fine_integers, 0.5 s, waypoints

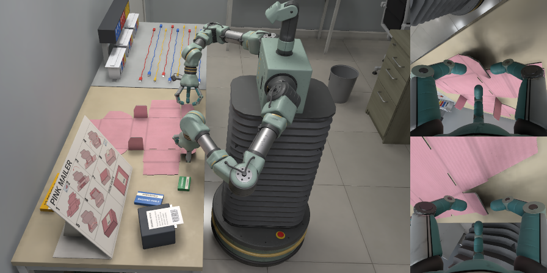R 419 -108 45, 5 39 -92, -82 -50 -26, 47, tips 0 -31 133, 27 16 133, -27 16 133. L 401 227 45, 9 -39 -91, -2 92 -40, 47, tips 0 31 133, 27 -16 132, -27 -16 132. Base. Camera 339 1412 1105, 0 -77 -64, -100 -2 3
41881,-10822,4527,-24298,12986,1993,4668,0,-3130,13259,2728,1578,13287,-2707,1551,13297,40051,22714,4525,-551,29918,-6184,4715,0,3147,13289,2730,-1593,13245,-2734,-1594,13245,0,0,0

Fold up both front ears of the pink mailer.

41977,-8910,1414,-26023,14017,1485,4611,0,-3120,13257,2717,1570,13289,-2718,1561,13306,40293,20561,1375,-812,31095,-3294,4755,0,3085,13311,2756,-1605,13256,-2757,-1605,13255,0,-10,-2
